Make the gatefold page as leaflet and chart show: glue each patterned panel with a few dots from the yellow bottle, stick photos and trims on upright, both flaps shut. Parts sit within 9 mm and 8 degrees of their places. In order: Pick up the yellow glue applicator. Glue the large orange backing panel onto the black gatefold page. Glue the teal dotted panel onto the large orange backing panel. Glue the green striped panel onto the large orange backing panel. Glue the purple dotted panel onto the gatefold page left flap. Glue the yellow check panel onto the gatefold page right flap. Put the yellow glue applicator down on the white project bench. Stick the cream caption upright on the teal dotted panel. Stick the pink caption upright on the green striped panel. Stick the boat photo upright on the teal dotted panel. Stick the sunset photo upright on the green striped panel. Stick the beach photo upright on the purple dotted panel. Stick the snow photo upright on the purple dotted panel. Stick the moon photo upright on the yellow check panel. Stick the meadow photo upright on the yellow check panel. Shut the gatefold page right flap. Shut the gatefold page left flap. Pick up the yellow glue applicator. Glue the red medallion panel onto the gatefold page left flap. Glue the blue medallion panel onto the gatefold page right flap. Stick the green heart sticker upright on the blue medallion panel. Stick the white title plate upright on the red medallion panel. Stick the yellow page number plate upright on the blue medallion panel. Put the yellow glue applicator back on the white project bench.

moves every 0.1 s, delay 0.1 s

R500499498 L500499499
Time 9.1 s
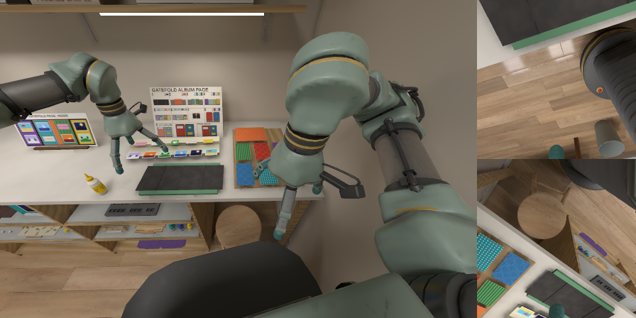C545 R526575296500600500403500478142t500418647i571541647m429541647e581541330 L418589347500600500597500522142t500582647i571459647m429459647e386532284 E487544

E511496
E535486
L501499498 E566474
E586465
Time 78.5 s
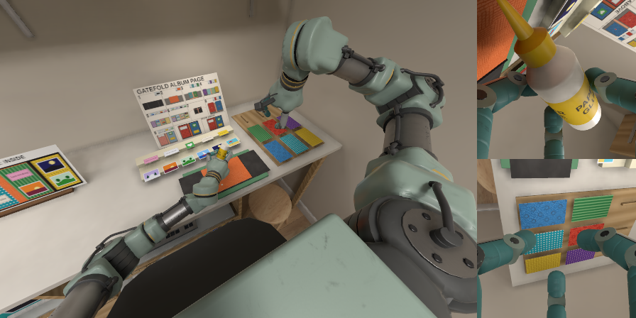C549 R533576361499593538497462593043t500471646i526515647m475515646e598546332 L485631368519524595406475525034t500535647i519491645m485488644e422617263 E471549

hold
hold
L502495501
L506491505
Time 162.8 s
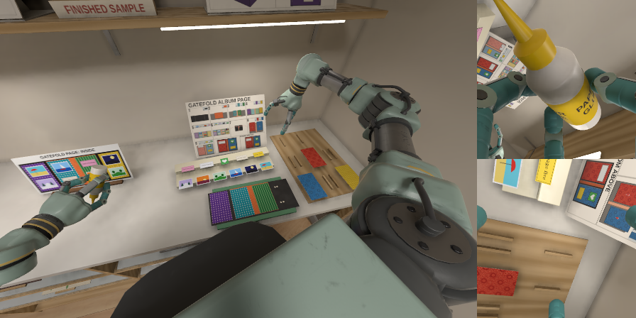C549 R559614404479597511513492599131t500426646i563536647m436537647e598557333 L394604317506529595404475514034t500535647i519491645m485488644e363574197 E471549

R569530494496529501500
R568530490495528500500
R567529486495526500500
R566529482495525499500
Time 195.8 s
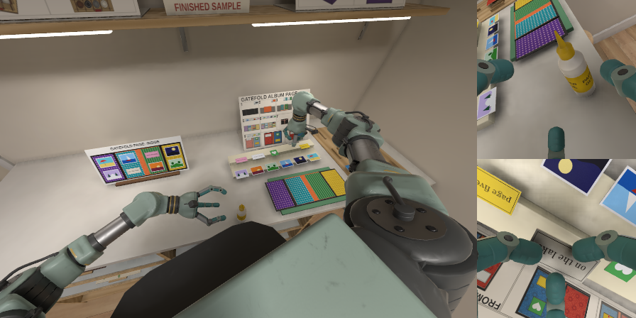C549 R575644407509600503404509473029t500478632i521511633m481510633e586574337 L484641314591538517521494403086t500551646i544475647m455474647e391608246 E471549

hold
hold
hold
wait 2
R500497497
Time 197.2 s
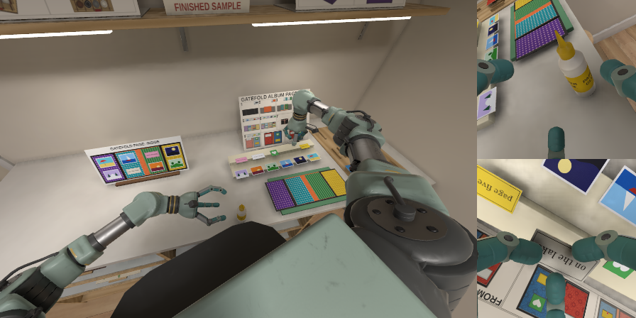C549 R574644407509600503404509473029t500478632i521511633m481510633e587573336 L484641314591538517521494403086t500551646i544475647m455474647e391607246 E471549

R501481460500501500500
R501491445
R500501433500502500500
R500506429
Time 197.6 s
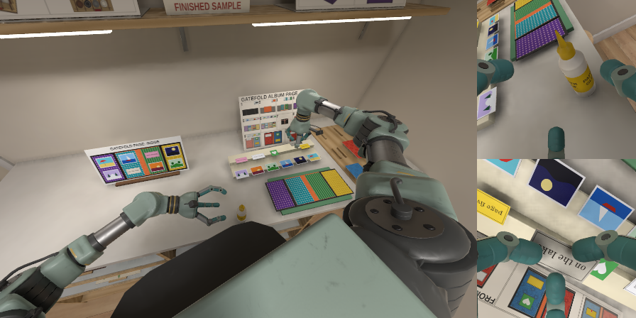C549 R575639392509600503404510473029t500478632i521511633m481510633e604569326 L484641314591538517521494403086t500551646i544475647m455474647e391608246 E471549

R500510427499502500500
R500513427499502500500
R499515427
R500517428500502501500
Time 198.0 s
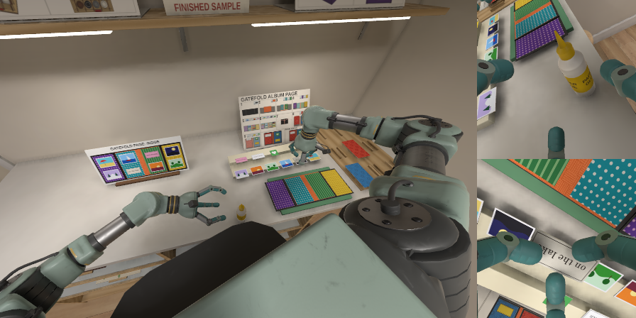C549 R575643366510599503403510476028t500478632i521511633m481510633e617562315 L484641314591538517521493403086t500551646i544475647m455474647e391608246 E471549

R500518432
R500521438
R500523454499501500500
R500524471
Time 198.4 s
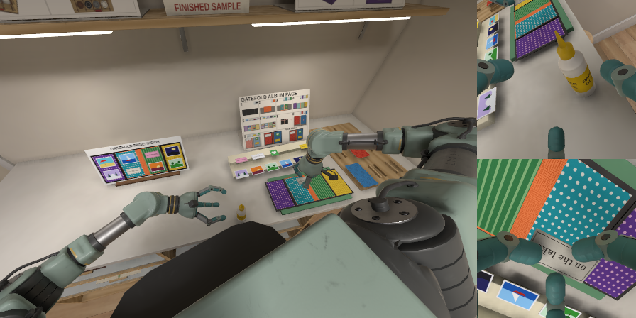C549 R575651343509600504403509477028t500478632i521511633m481510633e622558308 L484641315591538517521494403086t500551646i544475647m455474647e391608246 E471549

R499517486
hold
R500501498
hold
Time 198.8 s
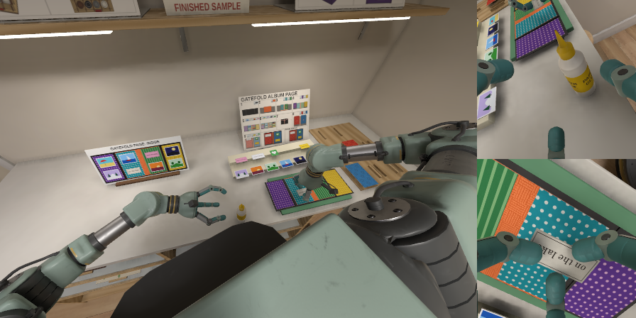C549 R575657338509600503403509478028t500478632i521511633m481510633e622560309 L484641315591538517521493403086t500551646i544475647m455474647e391608246 E471549

hold
hold
hold
hold
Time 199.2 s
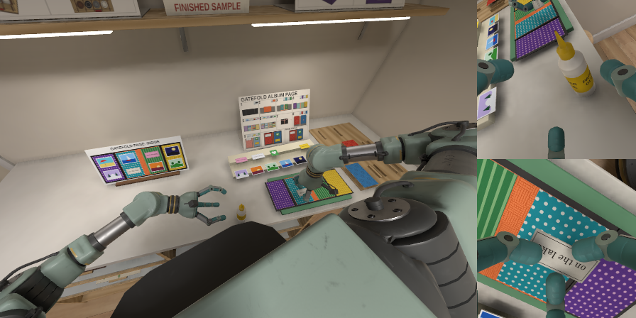C549 R575657338509600503403509478028t500478632i521511633m481510633e622560309 L484641315591538517521494403086t500551646i544475647m455474647e391608246 E471549

R500499501
hold
hold
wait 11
R500509498
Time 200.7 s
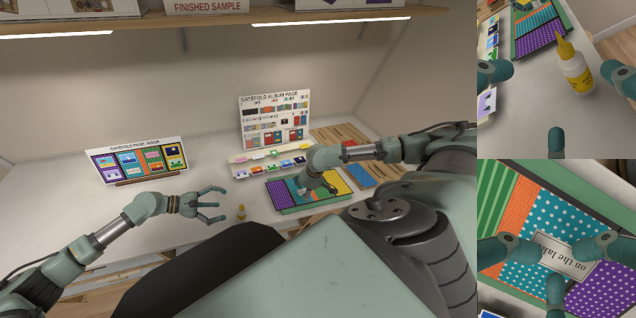C549 R575657338509600503403509478028t500478632i521511633m481510633e622560309 L484641315591538517521494403086t500551646i544475647m455474647e391608246 E471549

R500519498
R500522498
R500517498
R500512499
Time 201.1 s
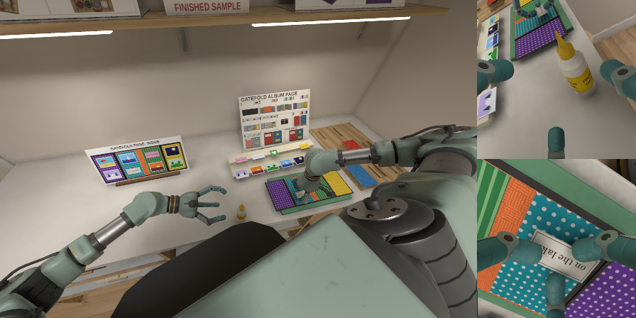C549 R575664338509600503403509478028t500478632i521511633m481510633e620564310 L484641315591538517521493403086t500551646i544475647m455474647e391608246 E471549

R500510498500500501500
R500507498498500508500
R500504498496500515500
R501502500497500514500
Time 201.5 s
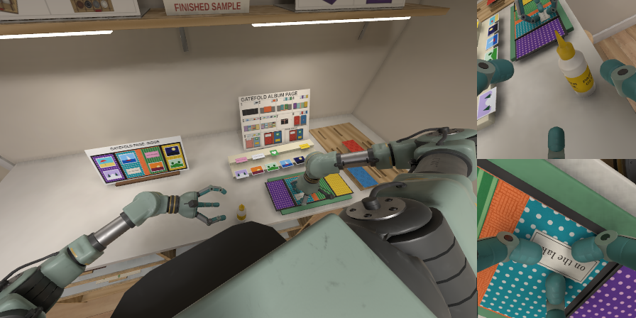C549 R575667338501600500402501478027t500478631i520511632m482510633e621563309 L484641315591538517521494403086t500551646i544475647m455474647e391608246 E471549

R500502500
hold
hold
hold
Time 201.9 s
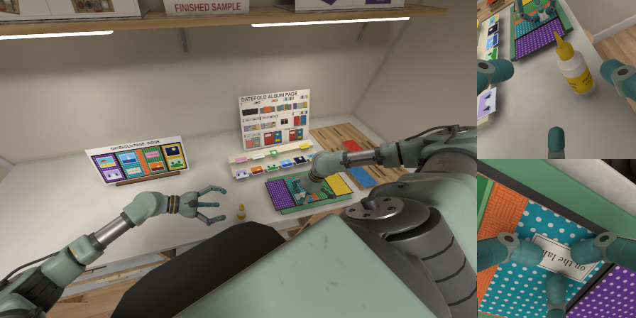C549 R575667338494600499403494478026t500479630i519511631m482510633e622562309 L484641315591538518521494403086t500551646i544475647m455474647e391608247 E471549

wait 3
Rt500497502i501501501m499501499
Rt500492503i506504502m494503500
Rt500490503i509506502m491505500
Rt500489503i510506502m490506500
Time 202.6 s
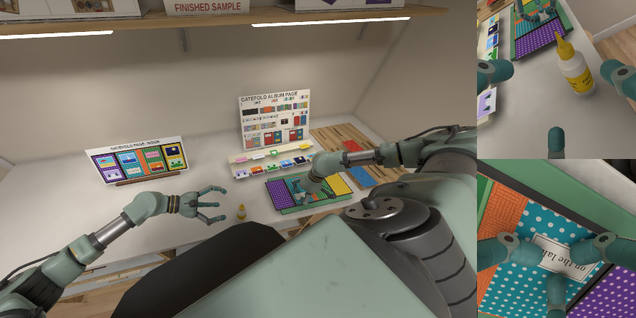C549 R575668338494600499403494478029t500478630i520511631m480511632e622562309 L484641315591538517521494403086t500551646i544475647m455474647e391608247 E471549

Rt500489503i509506502
Rt500490504i508505502m497502500
Rt500490505i503502501
hold
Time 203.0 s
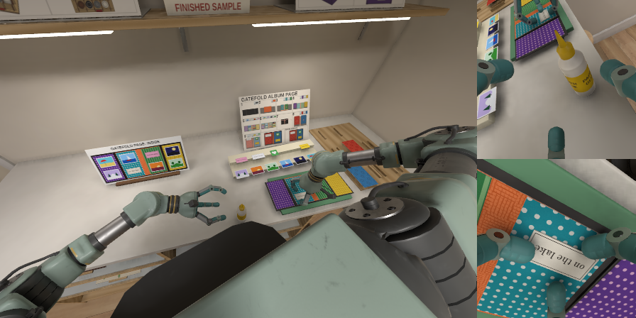C549 R575667338494600499403494478048t500470630i529517633m472516632e622562309 L484641315591538517521494403086t500551646i544475647m455474647e392608247 E471549

R500501498t500491505i499500500
R498501498i498499500
R497501497t500492505
R497500497
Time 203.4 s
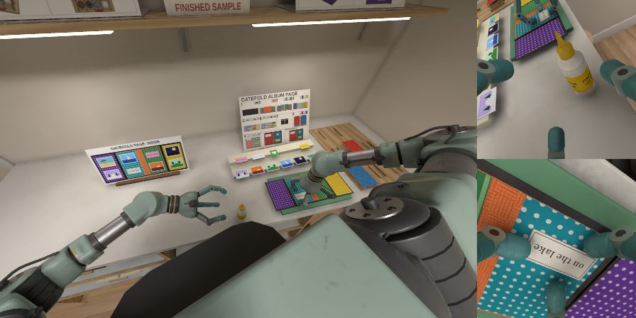C549 R574667338494600499403494478049t500467631i529517633m472516632e622562309 L484641315591538517521494403086t500551646i544475647m455474647e391608247 E471549

R497501497
R497501497t500495504
R496501497t500496504
R496501497t500497504
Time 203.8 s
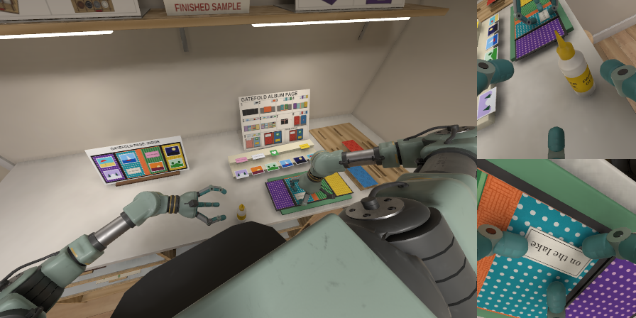C549 R574667338495600499403495478050t500465633i528516633m472516632e622562309 L484641315591538517521494403086t500551646i544475647m455474647e391608247 E471549

R496502497t500498503
Rt500500503
Rt500501502
Rt500502502
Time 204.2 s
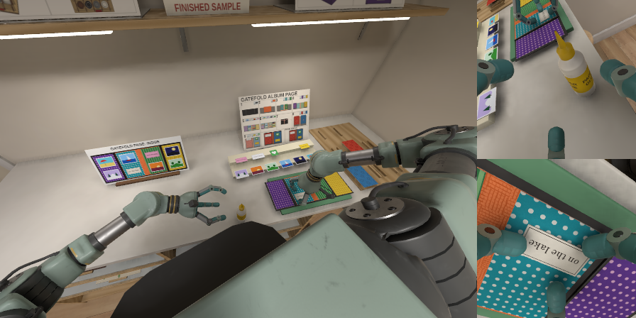C549 R573666338495600500403495478050t500465634i528516633m472516632e621562309 L484641315591538517521494403086t500551646i544475647m455474647e391608247 E471549

Rt500503501
Rt500504501
Rt500504501
R497501497t500503502
R497497497t500503502
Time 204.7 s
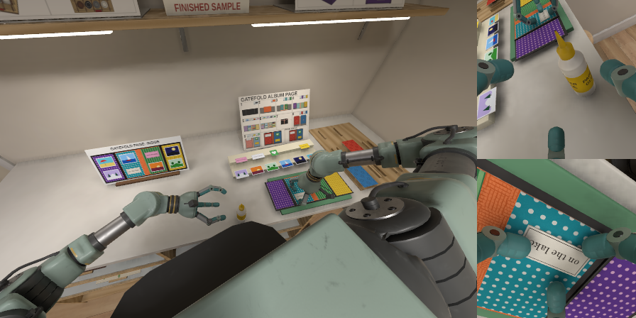C549 R573666338495600499403495478047t500469633i528516633m472516632e621562309 L484641315591538517521494403086t500551646i544475647m455474647e391608247 E471549

R497492497
R492490496499500503500
R487489494499500505500t500499499
R483493492t500498498
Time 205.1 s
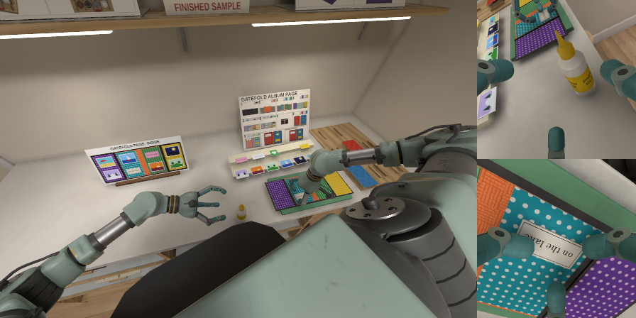C549 R569664336491600498403491478047t500470634i528516633m472516632e622561308 L484641315591538517521493403086t500551646i544475647m455474647e391608246 E471549

R483497493
R488502495t500498499
R494504497
R499506498
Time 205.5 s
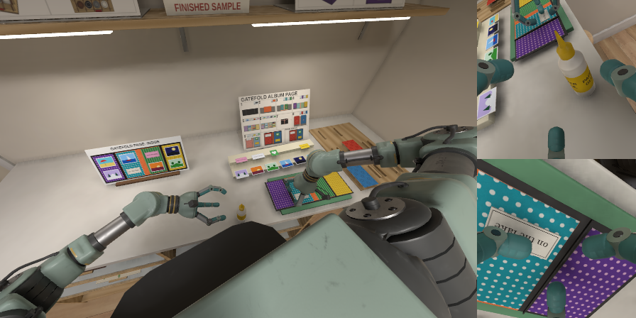C549 R566664335490599498403490478048t500468633i528516633m472516632e621563309 L484641315591538517521494403086t500551646i544475647m455474647e391608246 E471549

R500507498
R500505498
R499501499
R499495499
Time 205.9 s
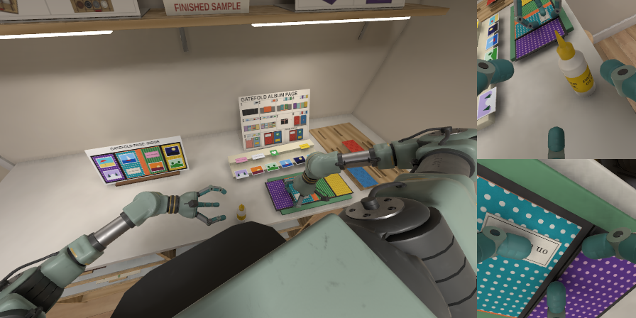C549 R566666335490600498403490478048t500468632i528516633m472516632e620564310 L484641315591538517521494403086t500551646i544475647m455474647e391608246 E471549

R499488499
R500478499
R500471499
R500469498
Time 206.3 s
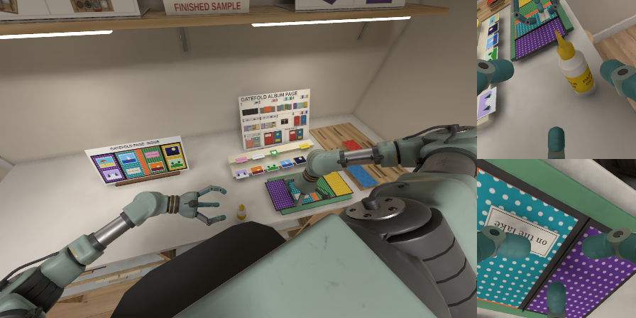C549 R566660335490599498403490478048t500468633i528516633m472516632e622560308 L484641315591538517521493403086t500551646i544475647m455474647e391608246 E471549

R499471498
R499481498
R500490499
hold
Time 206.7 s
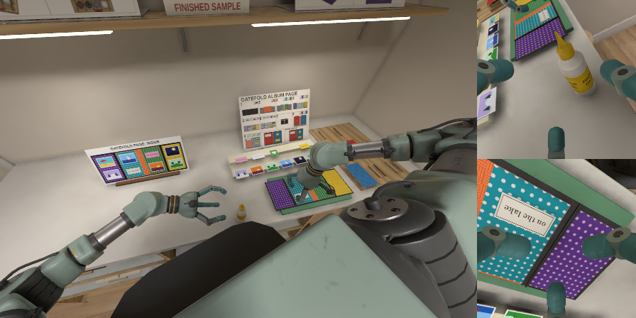C549 R566653335490599498403490478048t500468633i528516633m472516632e623556307 L484641315591538517521494403086t500551646i544475647m455474647e391608246 E471549

hold
hold
R493489504
R485479510500500499500
R471475523501499498500
